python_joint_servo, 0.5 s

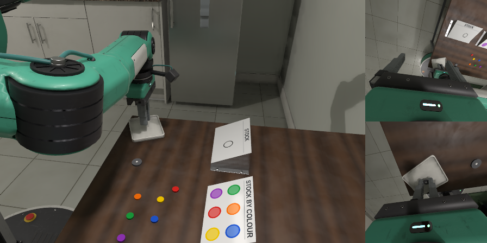R joints 81 -1 -97 90 -100 84 -83, 475 149 40, 1 0 -100, -8 -100 0, 14. L joints 106 46 -93 90 101 -98 44, 633 283 285, 0 0 -100, 0 -100 0, 110. Torso joints 602. Camera 648 -500 462, -8 83 -55, 100 9 -1
right.servo_j([1.407, -0.025, -1.687, 1.567, -1.750, 1.462, -1.453])
right.gripper.move(0.014)
left.servo_j([1.849, 0.799, -1.632, 1.564, 1.762, -1.709, 0.773])
left.gripper.move(0.110)
torso.move(0.602)

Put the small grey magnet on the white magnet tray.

right.servo_j([1.375, -0.028, -1.711, 1.541, -1.770, 1.434, -1.467])
right.gripper.move(0.032)
